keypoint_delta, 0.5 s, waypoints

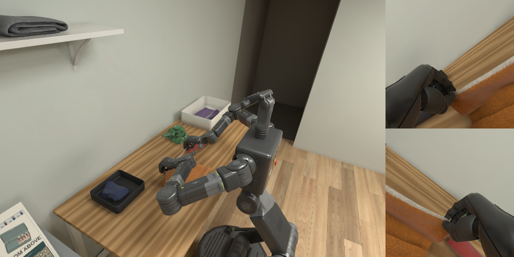R 6 925 1301, -31 93 18, -82 -36 46, 0, tips 21 46 122, 21 62 126, 5 54 124, -12 52 121, -28 53 109. L -122 925 1069, -31 94 17, 82 35 -45, 0, tips 16 -46 121, 21 -60 126, 3 -56 124, -13 -51 122, -27 -53 109. Base. Camera 1052, 2 50 86, 100 -5 0

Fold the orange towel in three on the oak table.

R585543452464484519467478517t501533479i499472488m500490495r500499500l500500500 L585544452465484521467477519t505468479i498526489m502510496r500500500l500500500 B500500500
